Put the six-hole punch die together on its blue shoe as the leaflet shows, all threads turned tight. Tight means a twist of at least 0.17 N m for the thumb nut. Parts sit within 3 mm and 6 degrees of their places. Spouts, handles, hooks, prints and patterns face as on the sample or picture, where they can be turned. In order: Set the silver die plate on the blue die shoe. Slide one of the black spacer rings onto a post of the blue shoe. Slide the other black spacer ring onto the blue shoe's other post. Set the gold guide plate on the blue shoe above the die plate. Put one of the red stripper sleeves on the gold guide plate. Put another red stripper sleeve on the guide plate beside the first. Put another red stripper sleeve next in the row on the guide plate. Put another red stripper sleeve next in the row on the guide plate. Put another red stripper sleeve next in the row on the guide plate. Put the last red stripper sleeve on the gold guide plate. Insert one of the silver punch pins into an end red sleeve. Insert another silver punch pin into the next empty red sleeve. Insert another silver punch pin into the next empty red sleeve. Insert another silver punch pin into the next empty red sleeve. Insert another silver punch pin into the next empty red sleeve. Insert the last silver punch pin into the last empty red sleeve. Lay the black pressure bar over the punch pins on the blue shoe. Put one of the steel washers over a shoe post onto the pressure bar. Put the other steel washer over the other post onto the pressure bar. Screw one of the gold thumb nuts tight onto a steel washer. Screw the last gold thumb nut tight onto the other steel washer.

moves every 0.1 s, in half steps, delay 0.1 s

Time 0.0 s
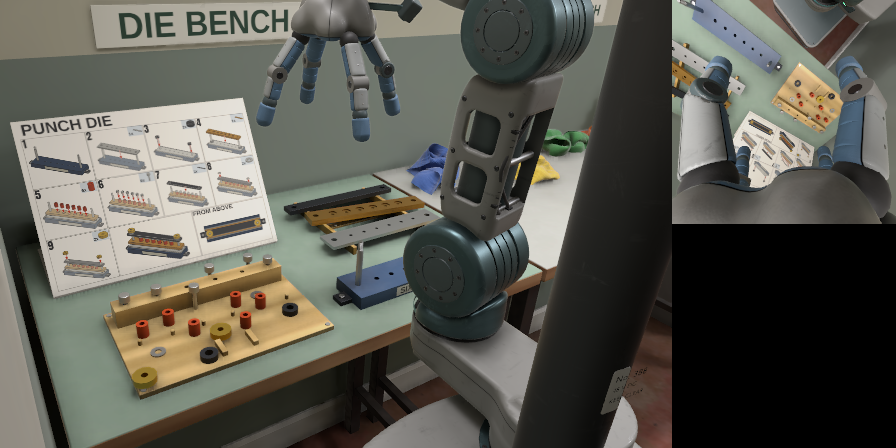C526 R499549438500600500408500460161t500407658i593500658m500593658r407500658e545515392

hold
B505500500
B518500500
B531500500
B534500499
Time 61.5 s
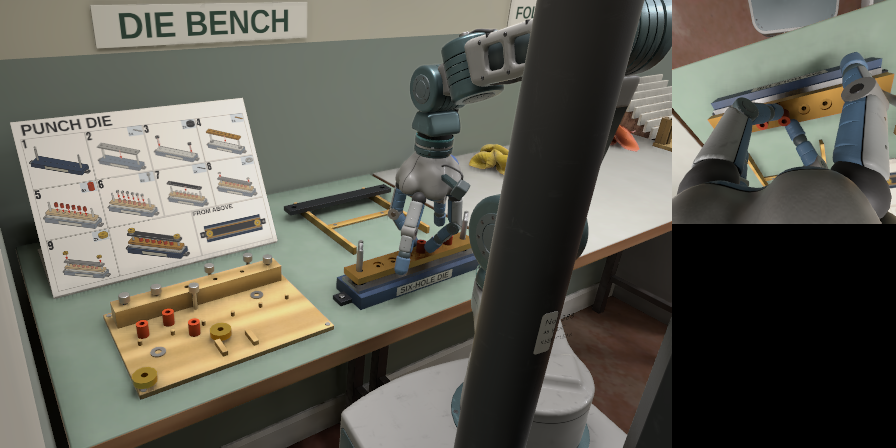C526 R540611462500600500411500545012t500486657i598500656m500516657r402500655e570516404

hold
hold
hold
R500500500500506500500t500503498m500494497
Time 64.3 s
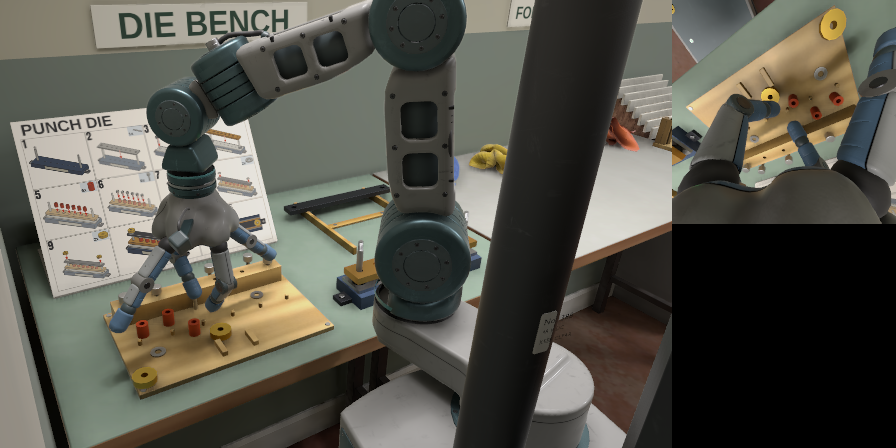C526 R455612415501600500425501567022t500480657i624500638m500520657r376500638e521515405

R491546497
R499532502
R502516501
R502506501499500502500
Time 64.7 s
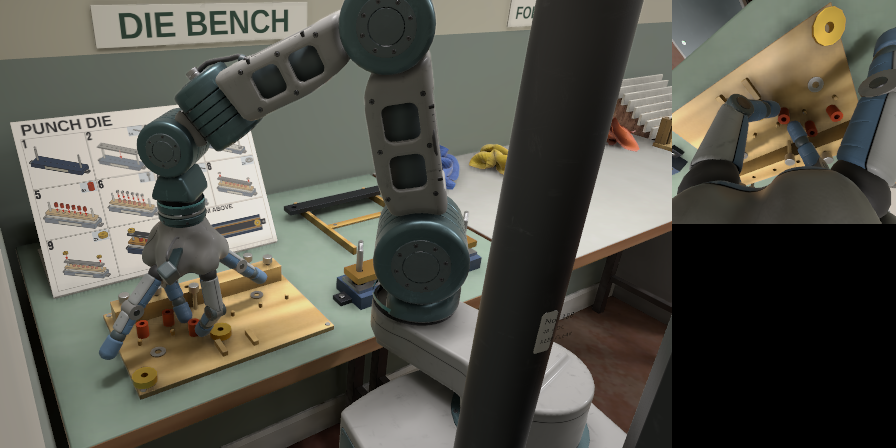C526 R453620414501600500426501567022t500480657i624500638m500520657r376500638e513516406

hold
hold
hold
Rt500504500m500496500
hold
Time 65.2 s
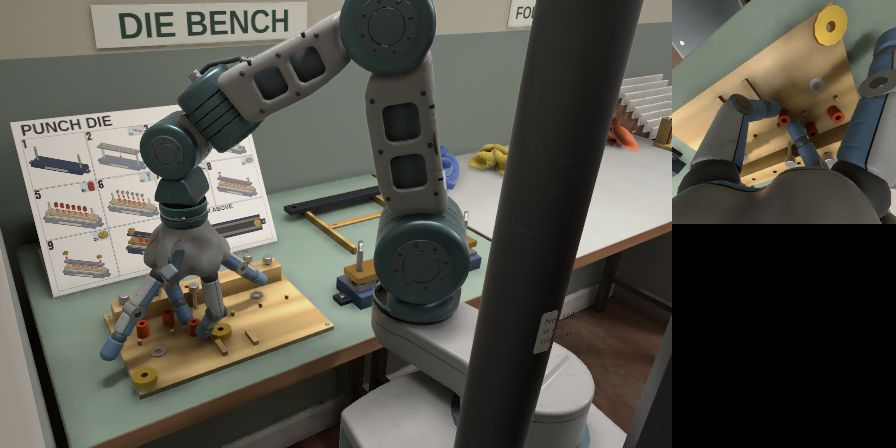C526 R453620414500600500426500567021t500480657i624500638m500520657r376500638e513516406

Rt500505500m500496500
Rt500505500m500496500
Rt500505500m500496500
Rt500502499i499500501m500496498
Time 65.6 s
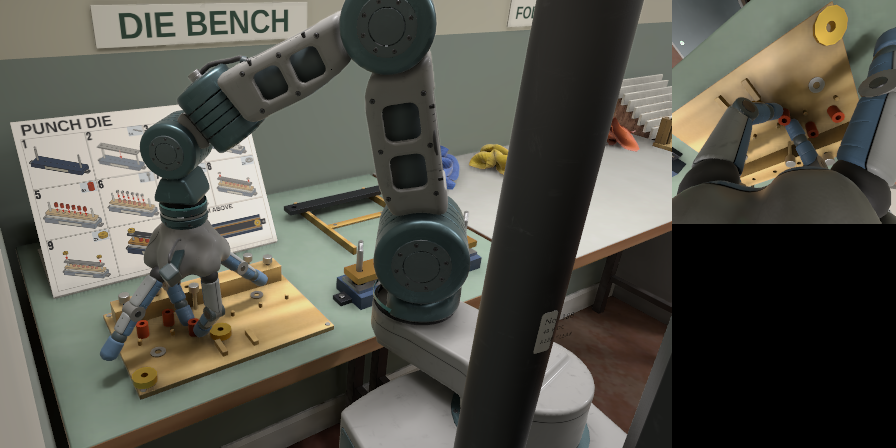C526 R453620414500600500426500567013t500485658i624500638m500516658r376500638e513516406

Rt500504497i497500503m500491495r503500502
Rt500506495i494500505m500487492r507500506
R500496500i493500506m500489494
R500486500t500508497i493500505m500489495r507500505
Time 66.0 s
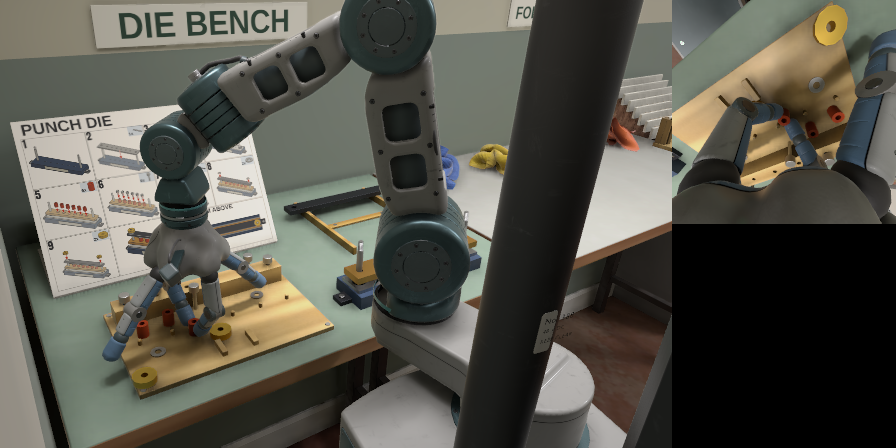C526 R453620414500600500426500567011t500485657i620500641m500514656r380500642e513516406

R503474503t500508497i493500505r507500505
R509460505i493500505r507500505
R528452517500498500500i493500505r507500505
R555450531500494500500i493500505m500488494r507500505
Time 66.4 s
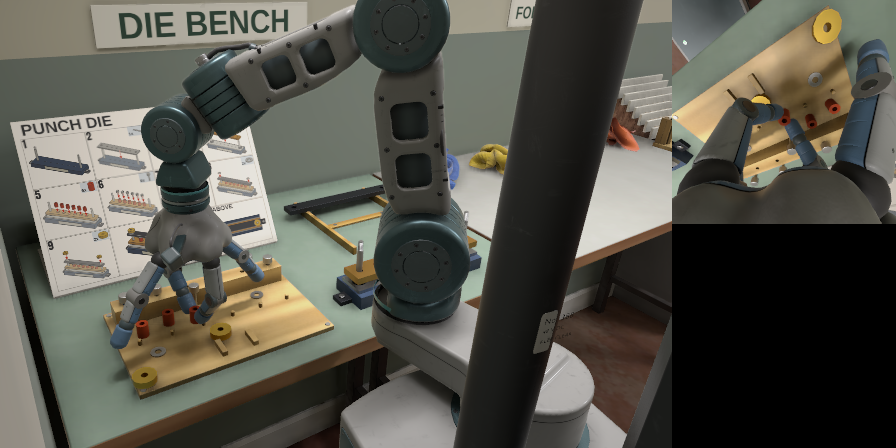C526 R454614415500600500426500567011t500486657i612500648m500515657r389500648e517516405

R583454546500492500500i493500504r507500504
R600456554500492500500i493500504r507500504
R608458559501490498500i492500504r506500503
R610462561499490497500i493500504r506500503
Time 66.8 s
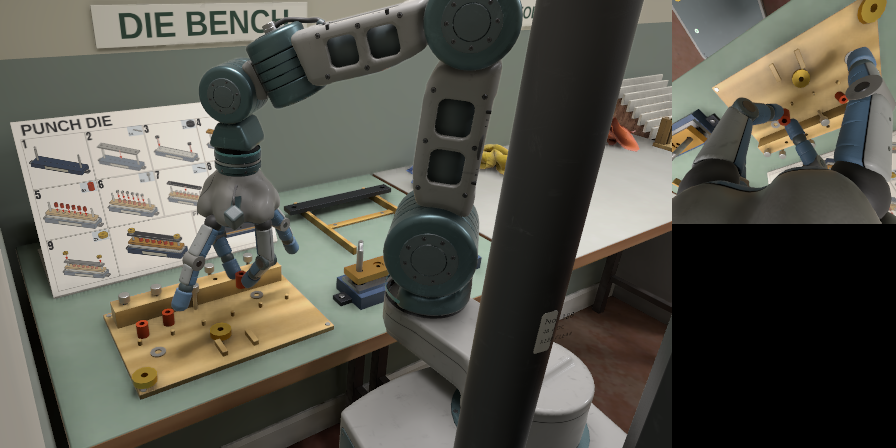C526 R472604424499600500422499562011t500486657i603500653m500515657r397500653e535515407

R611466562499490497500
R614468561501490498500
R614472561501490498500
R613476563499490497500
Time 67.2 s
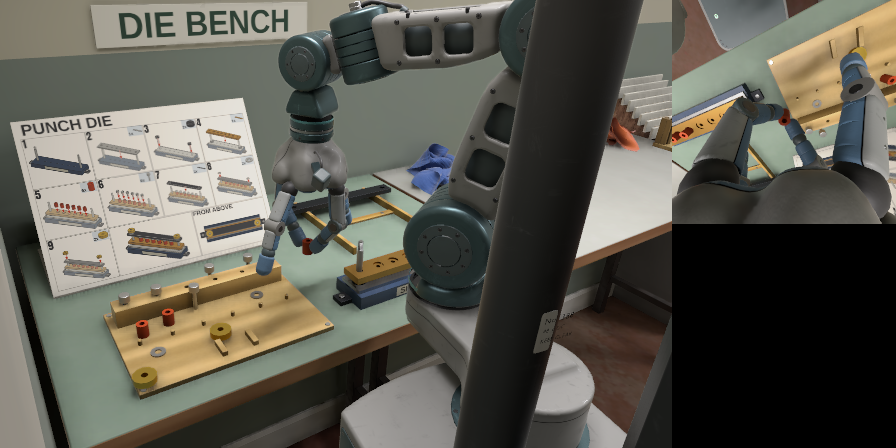C526 R495597437499600500417499556011t500486657i598500656m500515657r401500655e556517405

R615482564499488497500
R615486564501488498500
R612496560501490498500
R601510556501492498500
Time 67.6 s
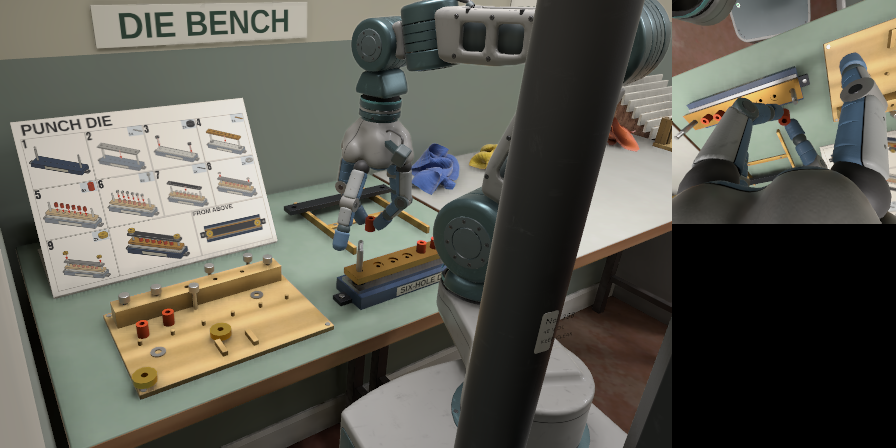C526 R519593450499600499413500549011t500486657i598500656m500515657r402500655e569518400

R577530545501494498500
R547548528501496498500
R522558515
R507556505
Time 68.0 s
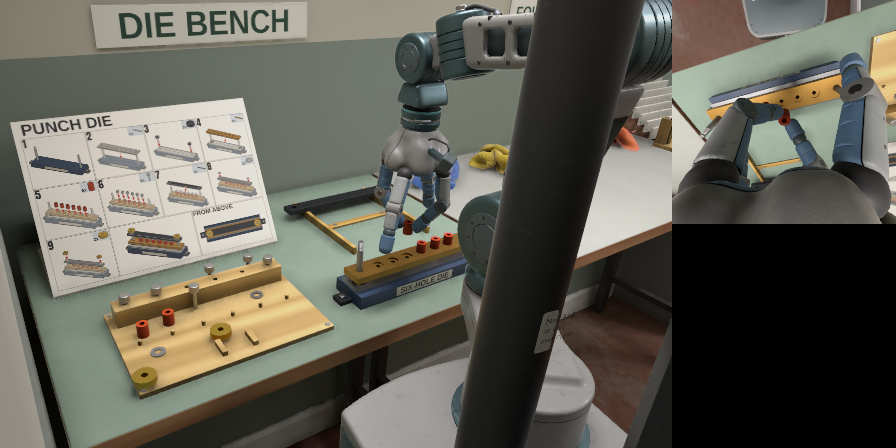C526 R533601458500600499411500546011t500486657i597500656m500515657r402500655e571517399

R502542501503500499500
R500524500
hold
R500502500
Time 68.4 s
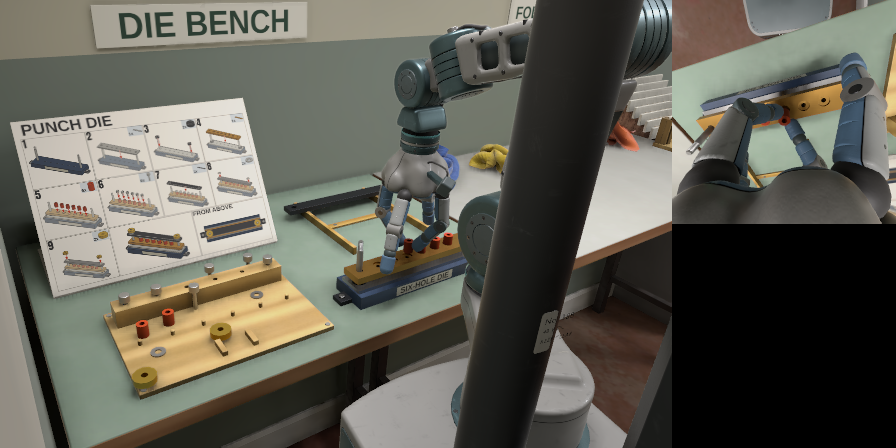C526 R534608458501600500411501546011t500486657i597500656m500515657r402500655e570517402

hold
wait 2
R500504500
R500510500
R500512500
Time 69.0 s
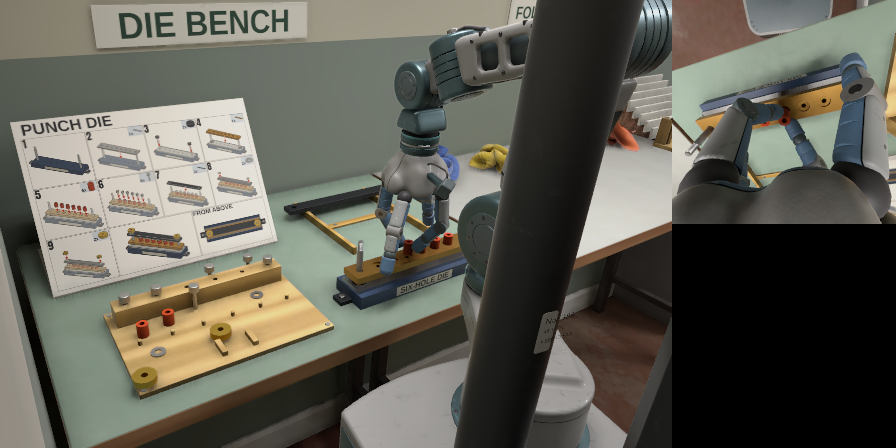C526 R534609458500600500411500546011t500486657i597500656m500515657r402500655e570517402

R500510500
R499508502
hold
R500502500
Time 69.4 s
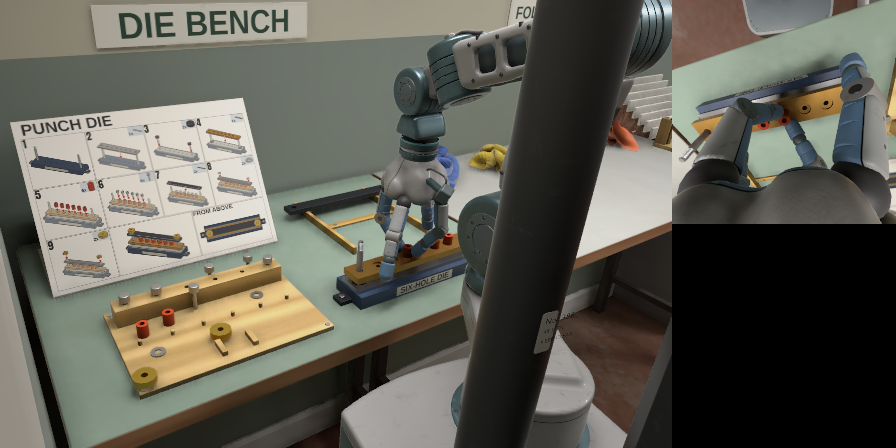C526 R534611458500600500411500546011t500486657i597500656m500515657r402500655e569516403

hold
hold
R500502500500494500500t500505497m500491495r501500500
R500502500500490500500t500502499m500497498
R500500500500488500500t500499500m500501500r499500500
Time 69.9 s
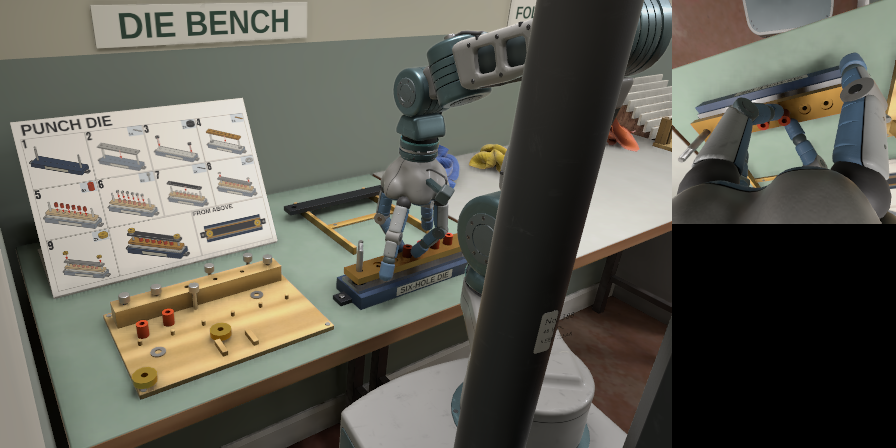C526 R534611458500600500410500544011t500486657i597500656m500515657r402500656e569516403

R500498500500488500500t500497500m500503500r499500500
R500490500t500496500m500504500
R500478500
R500454500t500497500i510500495r491500495
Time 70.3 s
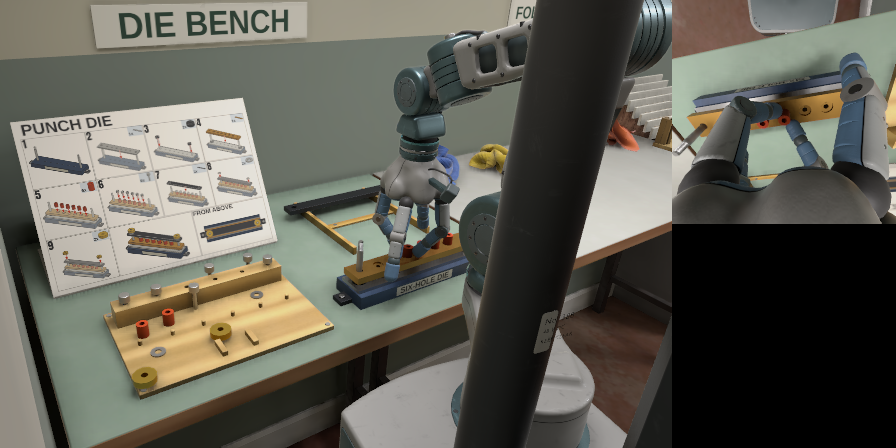C526 R534610458500600500407500537017t500483657i597500656m500518657r401500656e570516403

R496436499500498500500i515500491r485500491
R476440489500494500500i518500488m500501500r481500487e511504493
R449456477498490499500i516500488r486500490e502502507
R415476465498484499500i512500491r489500492
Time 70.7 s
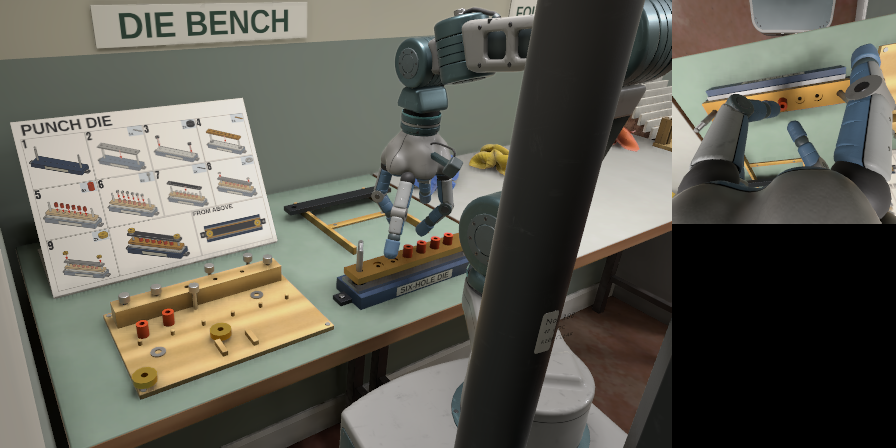C526 R532599457500600500407500536022t500480657i611500648m500520657r388500648e572517400

R389488455500480500500r493500495
R374498448500476500500i504500497r496500496
R373504445499476502500i502500498
R373510447499476502500
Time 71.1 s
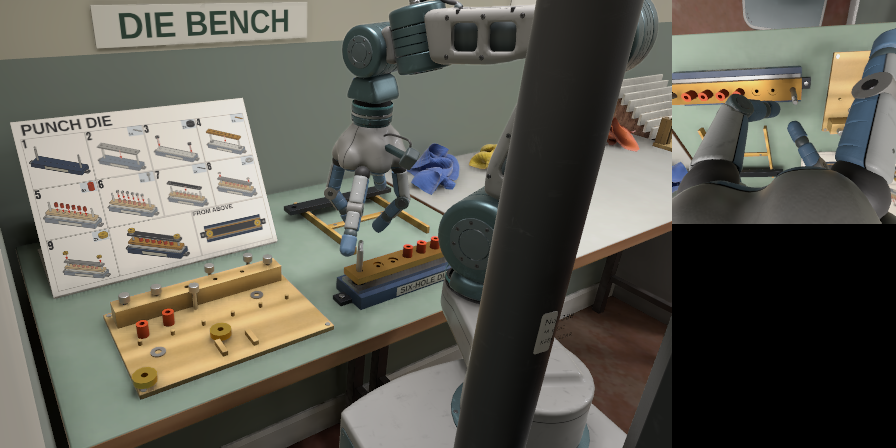C526 R511596448501600500403501523022t500480657i623500639m500521657r377500639e566517405

R373516447499476502500
R371520446499476502500
R373522445499476502500
R374524448499474502500
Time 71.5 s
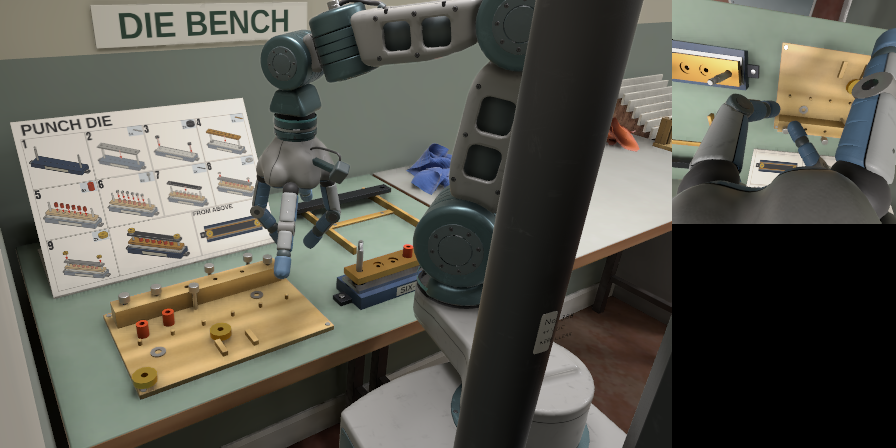C526 R484599437501600500400501506022t500480657i624500638m500521657r376500639e548515411

R374530448499476502500
R376536448499476502500
R382542450501478503500
R404546460501482503500
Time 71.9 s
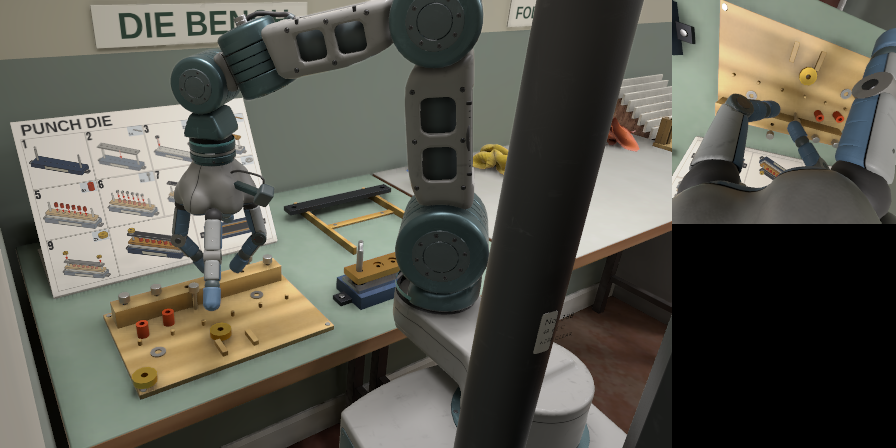C526 R458605426501600500401501488022t500480657i624500638m500521657r376500639e524516412

R431550473499486504500
R464552489499492504500
R487550500
R499536504
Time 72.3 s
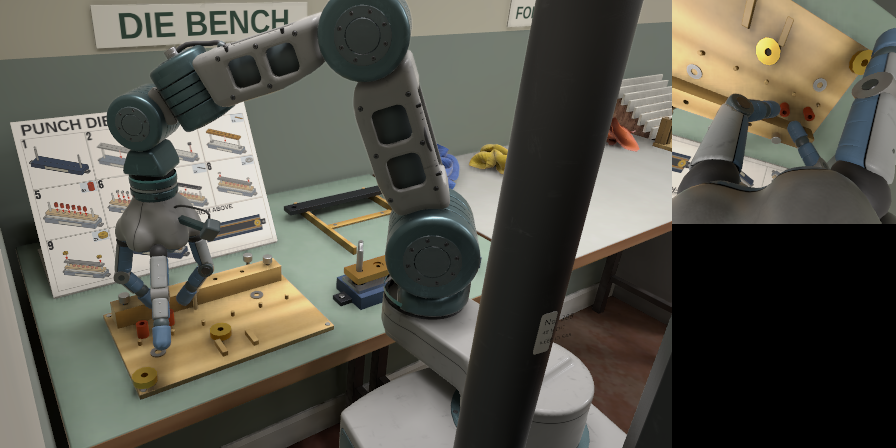C526 R442615419501600500403501478022t500480657i624500638m500521657r376500639e507520410

R501518503
R502506501
hold
hold
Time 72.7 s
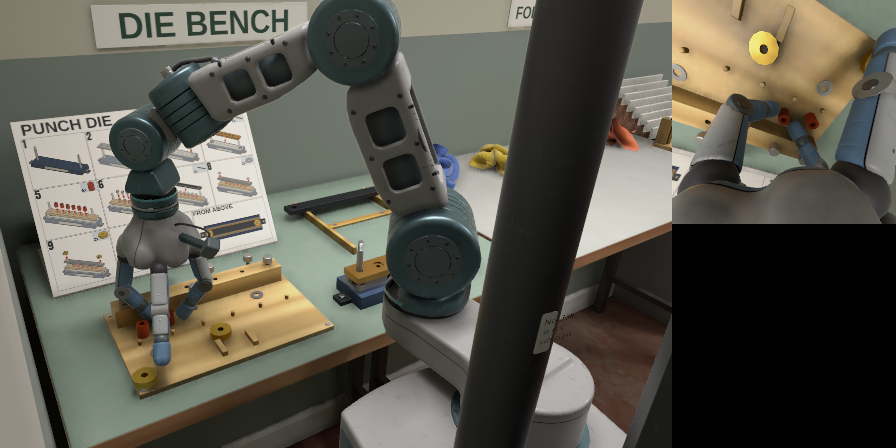C526 R442620419500600500403500478022t500480657i624500638m500521657r376500639e505521411

Rt500504500m500496500
hold
Rt500504500m500496500
Rt500504500m500496500
Rt500504500m500496500
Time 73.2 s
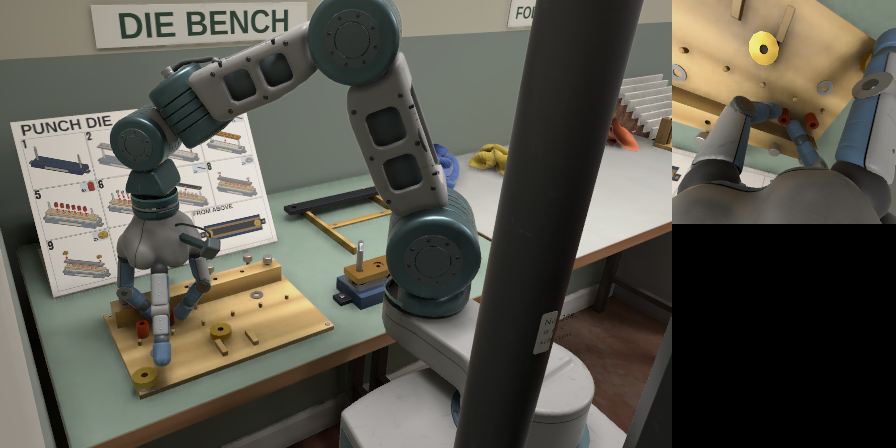C526 R442620419500600500403500478015t500483657i624500638m500517657r376500639e505520411

Rt500500499m500499500
Rt500503498i499500501m500494497r501500501
Rt500506497i495500504m500490494r504500504
Rt500507497i493500506m500489494r507500506
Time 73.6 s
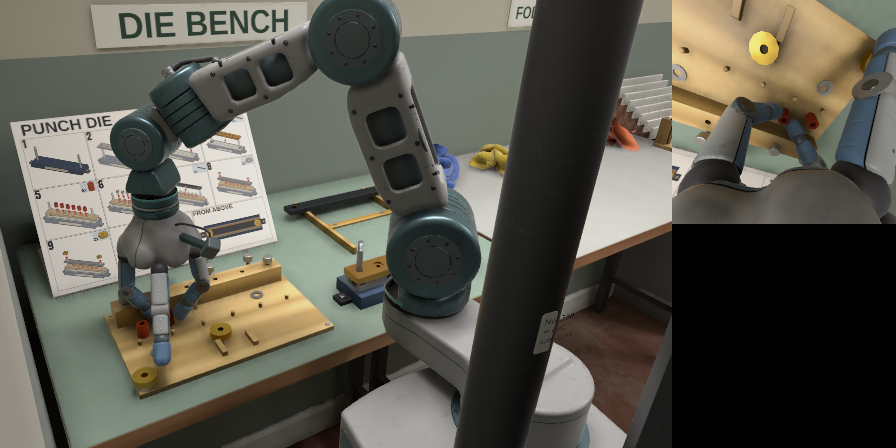C526 R442620419500600500403500478013t500485657i624500638m500516658r376500639e505520411

R500490500i493500506m500489494r507500506
R502478501t500507497i493500505r507500505
R504460501i493500505r507500505
R513448505500504500500i493500505r507500505
